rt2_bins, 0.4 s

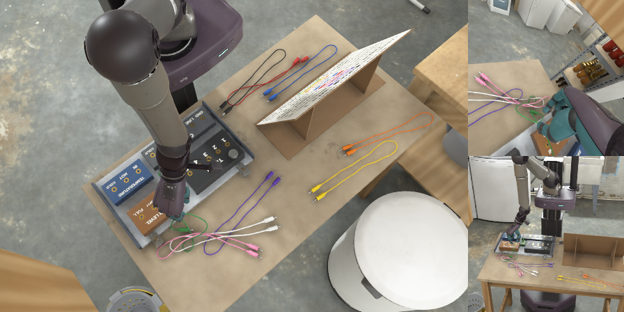R 339 -209 119, -5 10 -99, 56 -82 -11, 10, tips 15 29 124, 16 65 125, 6 43 74, -10 40 66, -21 39 60. Base. Camera 677 -249 1149, -33 21 -92, 63 77 -5

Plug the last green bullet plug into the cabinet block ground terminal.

0 124 126 113 112 121 180 228 128 128 128 128 128 128 128 128 128 128 128 128 128 128 128 128 128 128
